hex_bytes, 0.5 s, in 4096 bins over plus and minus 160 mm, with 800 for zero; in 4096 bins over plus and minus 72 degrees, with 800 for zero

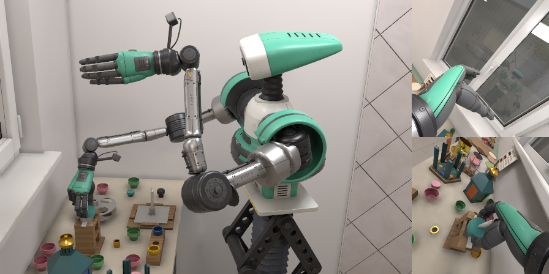R -386 949 1615, 1 100 0, -17 1 -99, 49, tips 15 15 124, 24 79 125, 6 79 125, -10 40 63, -21 39 57. L -251 343 1303, -83 23 51, 54 11 83, 96, tips 15 12 123, 21 -106 124, 4 -106 125, -13 -107 122, -28 -104 102. Base. Camera 1108, 1 38 92, 100 -3 0

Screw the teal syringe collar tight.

7E07F0803807802CFBA508008008008008008008007F27FE8028057CD7F98047E4800800800800800800000800800800800800800800800800800800800800800800800800800
